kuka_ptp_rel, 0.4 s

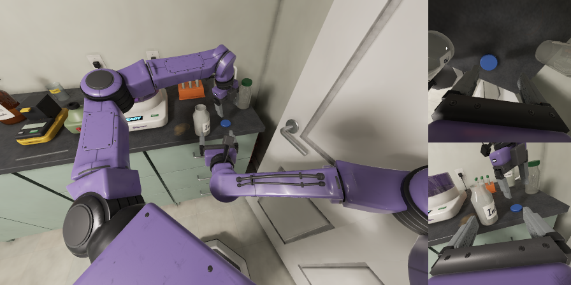R joints 111 -6 69 111 -11 83 93, 427 230 970, 78 60 -16, 61 -79 0, 94. L joints -59 131 -116 85 79 93 75, 601 279 967, 22 -7 -97, 92 -32 23, 80. Torso joints 645. Camera 115 42 1357, 55 35 -76, 54 -84 0

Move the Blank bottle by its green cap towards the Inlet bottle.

R: PTP_REL {A1 1.92, A2 0.57, A3 -0.90, A4 0.90, A5 0.54, A6 6.59, A7 -0.65}
L: PTP_REL {A1 2.34, A2 -0.64, A3 3.22, A4 -4.17, A5 3.89, A6 -15.00, A7 -40.73}
